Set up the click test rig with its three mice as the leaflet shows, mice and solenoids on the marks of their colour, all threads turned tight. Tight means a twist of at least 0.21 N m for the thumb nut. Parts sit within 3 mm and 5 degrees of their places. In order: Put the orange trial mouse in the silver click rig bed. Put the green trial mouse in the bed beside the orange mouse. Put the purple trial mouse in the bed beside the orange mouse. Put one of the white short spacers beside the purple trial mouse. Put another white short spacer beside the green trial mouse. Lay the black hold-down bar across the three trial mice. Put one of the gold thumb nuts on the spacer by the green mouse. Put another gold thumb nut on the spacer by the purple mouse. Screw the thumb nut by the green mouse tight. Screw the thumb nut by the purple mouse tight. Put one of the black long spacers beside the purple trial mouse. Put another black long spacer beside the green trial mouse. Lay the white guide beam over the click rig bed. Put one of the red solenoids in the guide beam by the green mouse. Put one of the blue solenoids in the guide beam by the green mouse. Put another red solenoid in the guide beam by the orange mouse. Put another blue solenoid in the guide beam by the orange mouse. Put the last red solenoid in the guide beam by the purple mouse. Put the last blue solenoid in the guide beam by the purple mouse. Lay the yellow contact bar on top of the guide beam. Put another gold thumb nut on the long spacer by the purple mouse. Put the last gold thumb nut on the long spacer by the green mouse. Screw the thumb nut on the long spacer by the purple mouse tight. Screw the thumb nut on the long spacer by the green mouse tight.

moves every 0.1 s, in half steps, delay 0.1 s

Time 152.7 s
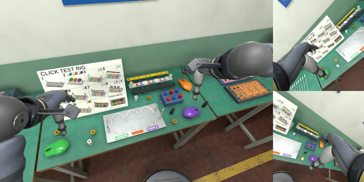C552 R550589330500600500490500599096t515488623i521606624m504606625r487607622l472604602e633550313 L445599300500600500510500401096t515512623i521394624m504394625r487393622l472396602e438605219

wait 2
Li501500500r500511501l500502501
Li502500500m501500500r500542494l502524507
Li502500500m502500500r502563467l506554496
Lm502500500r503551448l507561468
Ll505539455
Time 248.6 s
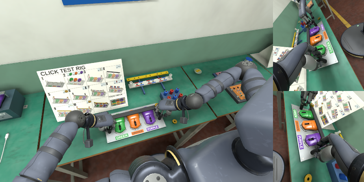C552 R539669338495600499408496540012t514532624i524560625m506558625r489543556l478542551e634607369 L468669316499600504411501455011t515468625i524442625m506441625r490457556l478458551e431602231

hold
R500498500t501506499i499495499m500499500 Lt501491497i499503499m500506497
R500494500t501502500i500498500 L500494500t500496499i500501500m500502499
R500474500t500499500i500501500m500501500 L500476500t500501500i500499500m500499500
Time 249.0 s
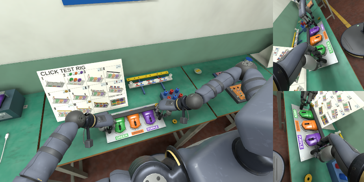C552 R539669338495600499408496540012t514532624i524560626m506558625r489543556l478542551e634607369 L468669316499600504411501455012t515468624i524442625m506441625r490457556l478458551e431602231

R503456505500498500500t500498500i500502500m500502500 L500452500500496500500t500502500i500498500m500498500
R508446523t500497500i500503500m500504500 L500422500503480501500t500503500i500497500m500497500
R517448548500496500500t500501500i500499500m500499500 L500400500504464503500t499500500i500500499m500501500
R527460579500494500500t500497500i500504500m500505500r500499501l500499501 L505386502505454504500t500504500i500496500m500497500
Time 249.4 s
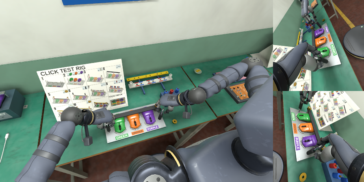C552 R541658343495600499408496538017t514529624i524562626m506561625r489543556l478542551e640598368 L467653316498600505418501443017t515471625i524439625m506438625r490457556l478458551e433605225

R534474602501494497500t501494500i500508500m500509500r500500503e569456476 L510380506505450504500t500507500i500491500m500492500r500501504l500500503
R537484617501494497500m500510500r500499504l501498505e559462474 L519382517503450505500t500506500l500501504
R536492619499494498500r501497505l501499504 L528390530502450504500i500494500r500503504l501502506
R539496620499492498500r500498506l501498504 L545410548502450504500r500501505
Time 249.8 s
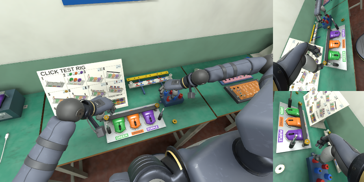C552 R549654367497600499406497534031t515524624i524570626m506570625r490541560l478539555e652591363 L471628319491599507444501417031t515477625i524431625m506430625r490459560l478460555e432603227

R539498620502492499500r500500503l500500504 L561432565503452505500r500501505l500500502
R541500619502494499500i500500499r500501503l500500504 L574460580501452506500r500499503l500500502
R540500617501494497500r500500502l501500502 L578484592500450504500r500500502
R538504618501492497500l501500501e492516507 L570496606502448504500e522404673
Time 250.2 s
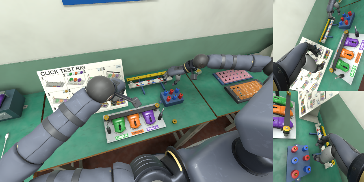C552 R557654389498600499405498530032t515523624i524570625m506570625r490541564l478539559e656592361 L483618333485599504473500404032t515477625i524430625m506430625r490460565l478460558e428590247

R537508617504492498500r500499501e481520511 L556498613503448505500r500500501e547408668
R535518609504492498500e474528514 L539500620501448506500l500501501
R532530592502494499500e471528514 L526500622498448505500
R520534562502496499500e477526508 L514502625498448505500
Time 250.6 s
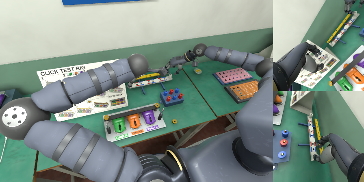C552 R565658416499600499403499524032t515523624i524570625m506570625r490540566l479539559e651598364 L495617361481598496516500401032t515477625i524430625m506430625r490460566l478461560e442568290

R510532531 L504506623499450507500
R503520510502498499500 L498522620498450505500
L496542612498450505500
L495568594498450505500
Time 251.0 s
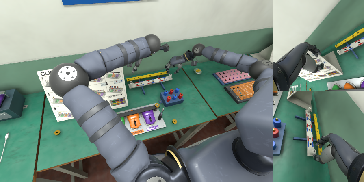C552 R567662420499600500403499523032t515523624i524570625m506570625r490540566l479539559e649601365 L495620383479597488547499412032t515477625i524430625m506430625r490460566l478461560e455567309

R500500500 L495590574496450505500e580550579
L495610549496450505500e573560567
L495620528496450505500e565572556
L495620512497452504500e556576544
